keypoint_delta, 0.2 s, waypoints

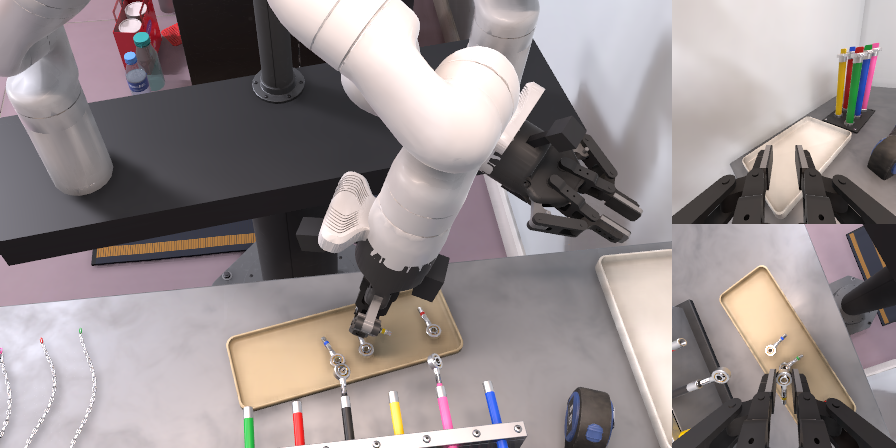R 28 703 370, -21 98 -5, 28 11 95, 17. L 304 654 465, 82 22 -52, -56 15 -82, 25. Camera 1609, -1 82 57, 100 1 0

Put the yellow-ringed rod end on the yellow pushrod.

R510498503492498507496499489 L500500500
